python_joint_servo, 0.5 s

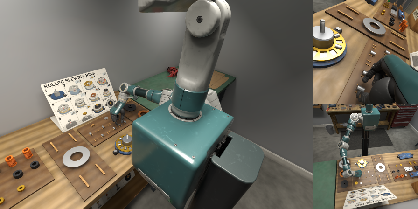R joints 53 32 -52 48 96 -87 -83, 565 -200 39, -21 1 -98, -1 100 1, 10, tips 15 29 125, 15 64 126, 6 43 74, -10 40 66, -21 39 60. Torso joints 820. Base. Camera -78 294 757, 49 -66 -57, -75 -65 11
arm.servo_j([0.926, 0.562, -0.916, 0.841, 1.676, -1.518, -1.444])
arm.gripper.move(0.010)
arm.move_thumb(0.015, 0.029, 0.125)
arm.move_index(0.015, 0.064, 0.126)
arm.move_middle(0.006, 0.043, 0.074)
arm.move_ring(-0.010, 0.040, 0.066)
arm.move_little(-0.021, 0.039, 0.060)
torso.move(0.820)
base.move(0.000, 0.000, 0.000)

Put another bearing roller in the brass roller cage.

arm.servo_j([0.925, 0.533, -0.921, 0.776, 1.662, -1.510, -1.486])
arm.gripper.move(0.001)
arm.move_thumb(0.015, 0.035, 0.125)
arm.move_index(0.016, 0.059, 0.126)
arm.move_middle(0.006, 0.043, 0.073)
